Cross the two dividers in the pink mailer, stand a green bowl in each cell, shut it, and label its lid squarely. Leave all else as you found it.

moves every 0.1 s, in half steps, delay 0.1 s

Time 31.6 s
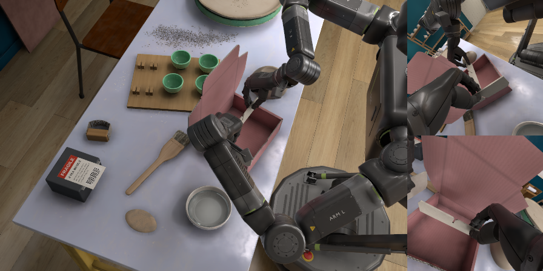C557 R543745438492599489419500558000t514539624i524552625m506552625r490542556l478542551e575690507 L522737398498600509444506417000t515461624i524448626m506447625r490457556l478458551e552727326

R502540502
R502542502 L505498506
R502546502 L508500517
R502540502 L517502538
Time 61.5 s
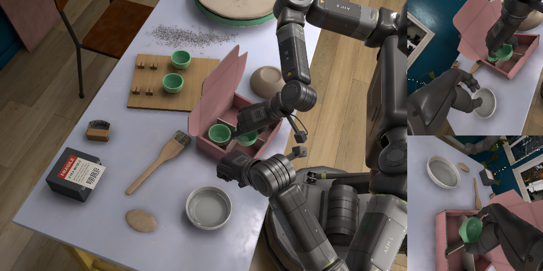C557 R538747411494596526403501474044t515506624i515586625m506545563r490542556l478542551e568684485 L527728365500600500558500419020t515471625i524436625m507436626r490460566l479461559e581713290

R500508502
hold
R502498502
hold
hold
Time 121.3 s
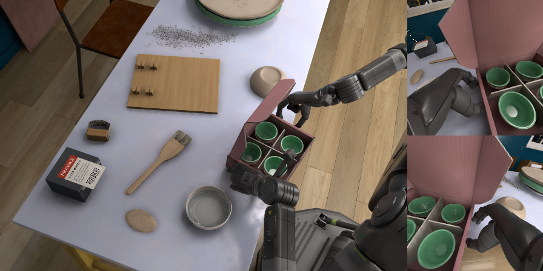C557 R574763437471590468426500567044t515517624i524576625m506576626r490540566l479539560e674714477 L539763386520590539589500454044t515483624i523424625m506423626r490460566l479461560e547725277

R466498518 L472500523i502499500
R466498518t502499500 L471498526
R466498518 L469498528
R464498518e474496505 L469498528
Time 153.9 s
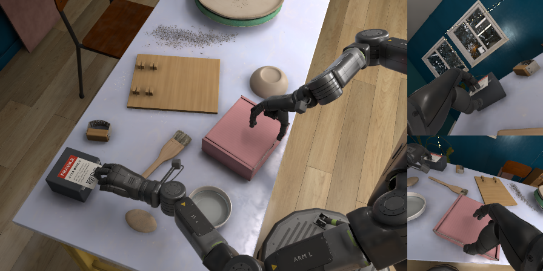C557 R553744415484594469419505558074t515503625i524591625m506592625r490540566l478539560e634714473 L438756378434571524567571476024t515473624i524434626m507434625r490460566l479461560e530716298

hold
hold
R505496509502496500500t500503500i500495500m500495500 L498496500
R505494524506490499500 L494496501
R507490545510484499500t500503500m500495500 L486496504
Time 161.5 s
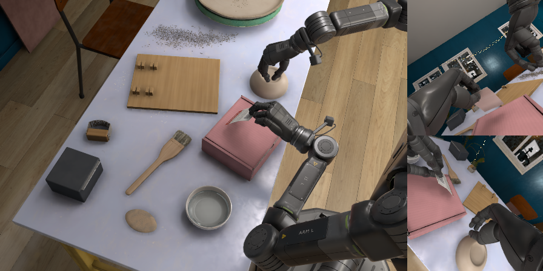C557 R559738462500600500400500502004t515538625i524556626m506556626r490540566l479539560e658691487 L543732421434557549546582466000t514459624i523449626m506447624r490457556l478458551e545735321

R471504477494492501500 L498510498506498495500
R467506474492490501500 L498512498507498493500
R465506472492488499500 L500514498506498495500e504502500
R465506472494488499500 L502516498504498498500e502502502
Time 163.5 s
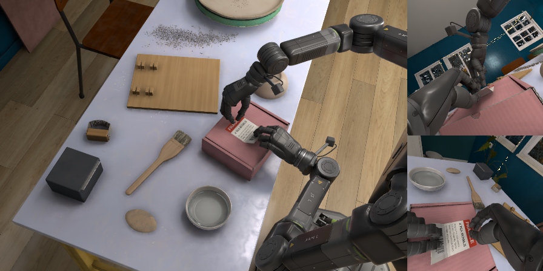C557 R531751430504598483403500477004t515538625i524556626m506556626r490540566l479539560e624702475 L549753416436557551550582472000t514459624i523449626m506448624r490457556l478458551e553741316

R502498498
hold
hold
R500500498
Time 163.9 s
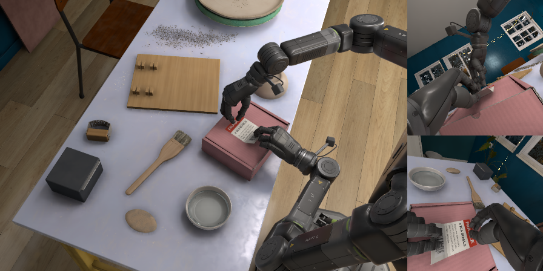C557 R531751430504598483403500477004t515538625i524556626m506556626r490540566l479539560e624702475 L549753416436557551550582472000t514460624i524450626m506448624r490457556l478458551e553741316

R500504498
R500510500
R502512500
R502512498
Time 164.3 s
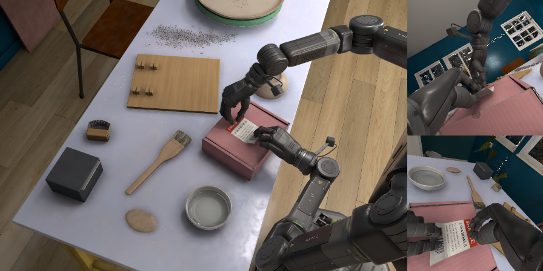C557 R531753431504598483403500477004t515538625i524556626m506556626r490540566l479539560e624703474 L549753416436557551550582472000t514460624i524450626m506448624r490457556l478458551e553741316

R500510498
R500508498
R502506500
hold
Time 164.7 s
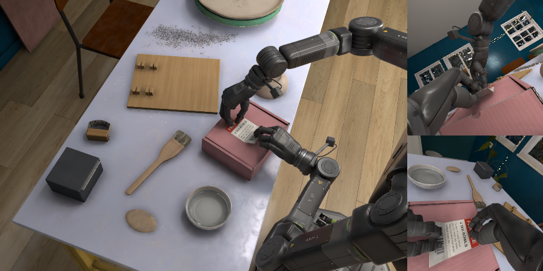C557 R530755430504598483403500477003t515538625i524556626m506554624r490540566l479539560e624704474 L549754416436557551550582472000t514460624i524450626m506448624r490457556l478458551e553741316

Rm500503501
hold
Rm500504502 Lt501489496i498505498
Lt501492497i499504499m500505498
Rt500499500 Lt500497499i500501499m500502499
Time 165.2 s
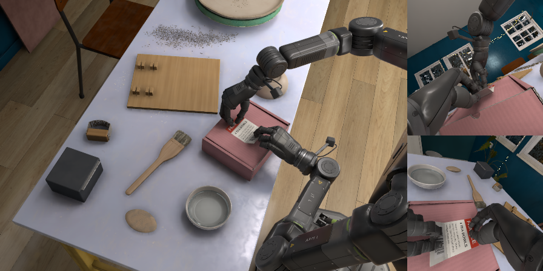C557 R530755430504598483403500477003t515538625i524556626m506555624r490540566l479539560e624704474 L549754416436557551550582472000t514460624i524450626m506448624r490457556l478458551e553741316

Rm500504503 Lt500501500i500499500m500499500
Rm500505503 Li500499500m500498500
Lt500503500i500498500
Rm501505503 Lt500503500i500497500m500497500
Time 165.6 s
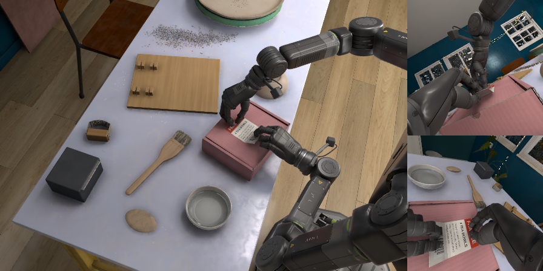C557 R530755430504598483403500477004t515537625i524556626m506555624r490540566l479539560e624704474 L549753416436557551550582472000t514461624i524448626m506446625r490457556l478458551e553741316

Rm501506503 Lt500507500i500493500m500494500r500501501l500501501
Lt501512500i500486500m500489500r500501504
Lt501513500i500489500m500492501l501502505
Lt502511500r500501507l500501504
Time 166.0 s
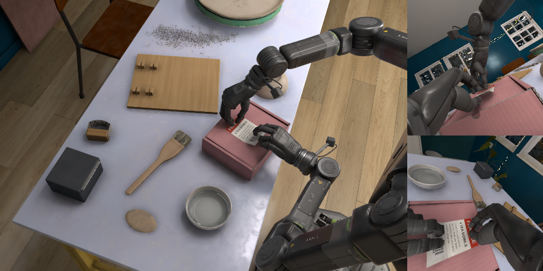C557 R530755430504598483403500477004t515537625i524556626m506555625r490540566l479539560e624704474 L549753416436557551550582472018t514470624i524437626m506437625r490458559l478459552e553741316

Rm500507503 Lt502509501l501501506
Lt502509501r500501505
Ll501501504
Rm500508504 Ll500500502
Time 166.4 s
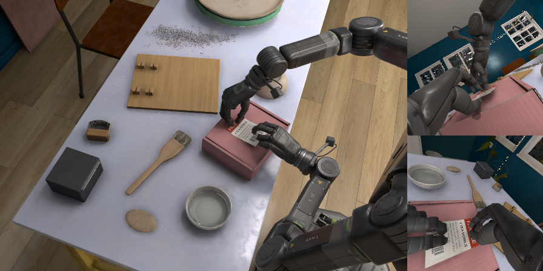C557 R530755430504598483403500477004t515537625i524556626m506555625r490540566l479539560e624704474 L549753416436557551550582472021t514472623i524435626m506436626r490459565l479460558e553741316

Ll500500501
Rm501508504 L504500500t502509502
L504496500
Rm501509504 L504494498
L506494497
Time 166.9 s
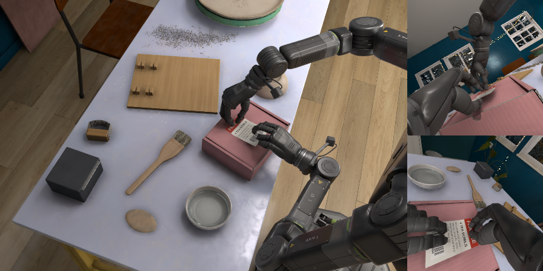C557 R531755430504598483403500477004t515537625i524556626m506555625r490540566l479539560e624704474 L549752416435557551550582472024t515474624i524435626m506436626r490460566l479461559e553741316

L507492495t501505501
L511490491t500503501
L512488481t500500501
L507490471t499493500
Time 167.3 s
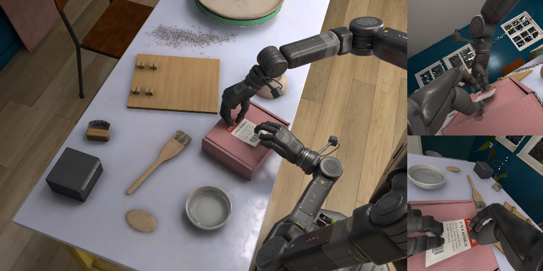C557 R531755430504598483403500477004t515537625i524556626m506556625r490540566l479539560e624704474 L551751415436557551550582471030t516480625i524435626m506436626r490460566l479461559e553741315

L493494459t499492499e488490465
Rm500508504 L478498450e478482452
L470504449e478478448
L470510453e482480452
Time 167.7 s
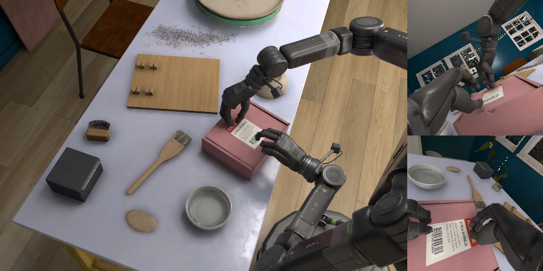C557 R531755430504598483403500477004t515537625i524556626m506557625r490540566l479539560e624704474 L550750407436557551550582472023t516473625i524435626m506436626r490460566l479461559e551740308

L478514466
L488516481
R506506497 L495514494
R511506493 L498510498
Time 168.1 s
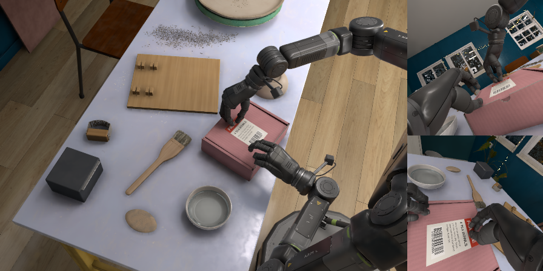C557 R530754430504598483403500477005t515537625i524556626m506557626r490540566l479539560e625704474 L545753400436557551550582472021t516471624i524435626m506436626r490460566l479461559e548736300

R518508486m501507503 L500506500t499501500
R526510481500498498500m501505502
R531510476m501503501 Lt499504501
R534512478m501501501
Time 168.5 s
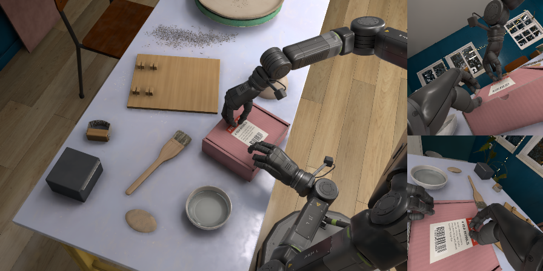C557 R534754428503599483403499477007t515537625i524556626m507561627r490540566l479539560e627704475 L545754400436557551550582472018t515468624i524435626m506436626r490460566l479461559e548737300

R532512478m500500501 Lt499505501
R532510478m500499501
R534510478m500498500 Lt500506501
R534510478m500498500e515502504
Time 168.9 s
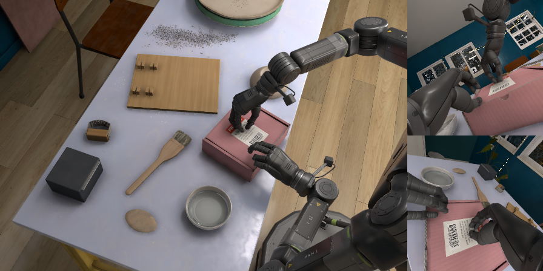C557 R539754424503599483403499477006t515537625i524556626m507560627r490540566l479539560e629705476 L545754400436557551550582472018t515469624i524435626m506436626r490460566l479461559e548737300

R532510478m500498500e513502505 Lt500507501
R530508478e512504503
R530508480m500500501 Lt499507501
R528508483 Lt499508501
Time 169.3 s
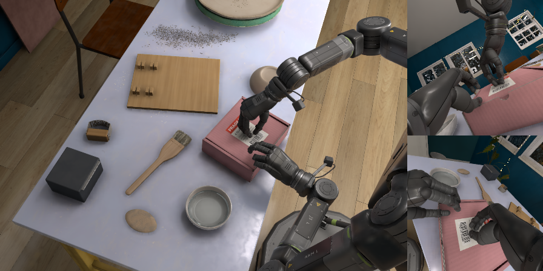C557 R545755419503599483403499477004t515537625i524556626m506556625r490540566l479539560e633706477 L545753400436557551550582472019t515469624i524435626m506436626r490460566l479461559e548736300

R522508485m500501501
R517506490
hold
R506506497 Lt500508501
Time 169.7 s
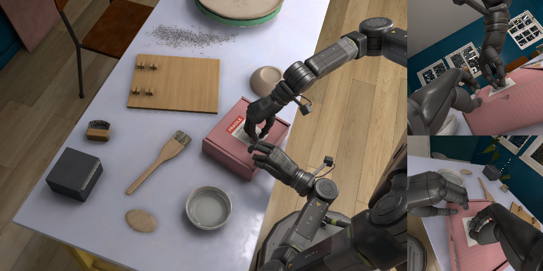C557 R549755417503599483403499477004t515537625i524556626m506555625r490540566l479539560e634707477 L545753400436557551550582472020t515470624i524435626m506436626r490460566l479461559e548736300

Rm500502501 Lt500509501
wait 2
R502500500 L500504500
R502490502 L500500500
R505478507500502500500m500502501 L498490500t499509502
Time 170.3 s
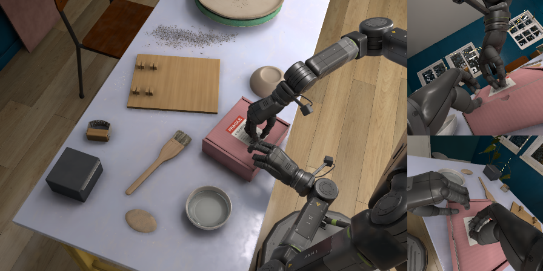C557 R549755417504599483403500477005t515537625i524556626m506557626r490540566l479539560e634706477 L545753400436557551550582472021t515471624i524435626m506436626r490460566l479461559e548736300

R507466521502504500500t500498500i500503500m500503500 L496480496t499512501i500498500m500497500
R511462545506508499500t500492500i500508500m500507500 L482470488t499516500i500492500m500491500
R516464567508512501500t500487500i500513500m500512499 L465464478t500512499i500489500m500488500
R522468582510516501500t500484500i500516500m500515500 L444466464t501503499e467456456
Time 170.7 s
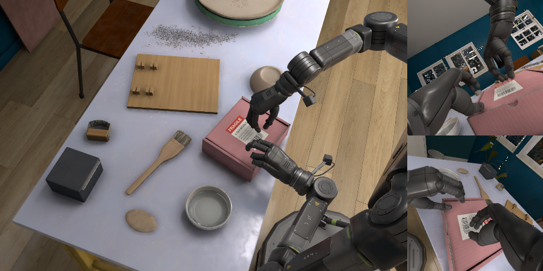C557 R551748424503599486402501481013t515533625i524561625m506562626r490540566l479539560e637703479 L542749398436557551550582472039t514484625i524430626m506430626r490460566l479461559e547735299

R525472592510516501500 L428472454t501497500e463442442
R523470596510516501500i500506500m500506500 L419476447e466434433
R523472594512516501500 L417476447t500497500e474430433
R522474590512516501500 L420478449e481432438
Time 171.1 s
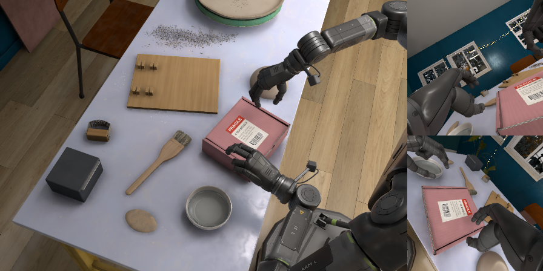C557 R556742443501600493400501493040t515520625i524574626m506574626r490540566l479539560e648697484 L527743388436557551550582472046t515484625i524424626m506423626r490460566l479461559e540724287

R520476582510516501500 L428480454
R517482562506512501500 L446484464
R511488539504506500500 L467490478
R504494518 L485494490
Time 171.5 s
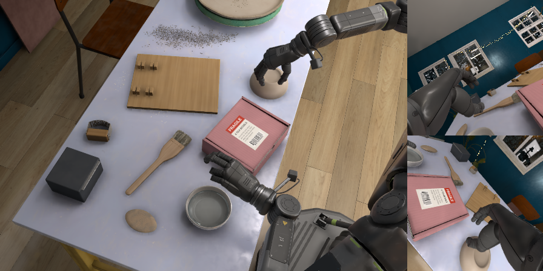C557 R560738459500600499400500503040t515519625i524574626m506575625r490540566l479539560e657692487 L513740380436557551550582472045t515483624i524424626m506423626r490460566l479461559e537711275

R501496506502502500500
R502498500
hold
hold
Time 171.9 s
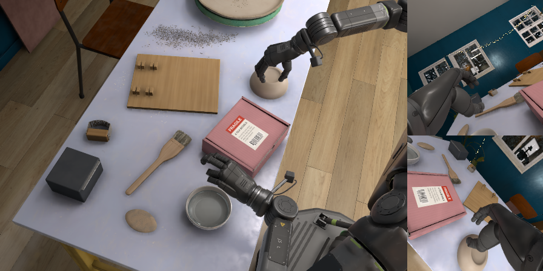C557 R560738460500600500400500504040t515519625i524574626m506575625r490540566l479539560e658691487 L512739379436557551550582472045t515483624i524424626m506423626r490460566l479461559e537709274

hold
L502500502
hold
hold
hold
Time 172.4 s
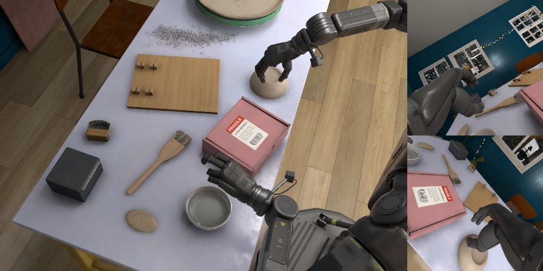C557 R560738460500600500400500504040t515519625i524574626m506575625r490540566l479539560e658691487 L512739379436557551550582472045t515483624i524424626m506423626r490460566l479461559e537710274

hold
hold
hold
hold
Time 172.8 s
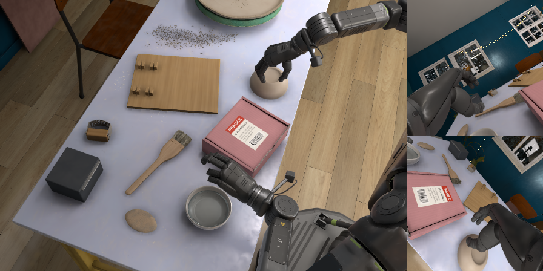C557 R560738460500600500400500504040t515519625i524574626m506575625r490540566l479539560e658691487 L512739379436557551550582472045t515483624i524424626m506423626r490460566l479461559e537710274

hold
hold
hold
hold
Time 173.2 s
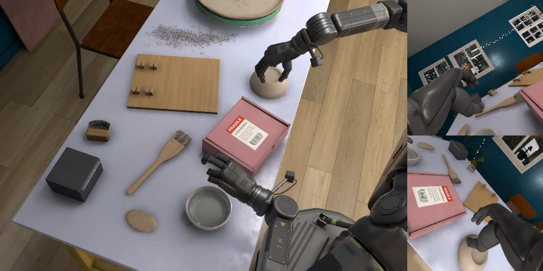C557 R560738460500600500400500504040t515519625i524574626m506575625r490540566l479539560e658691487 L512739379436557551550582472045t515483624i524424626m506423626r490460566l479461559e537710274

done
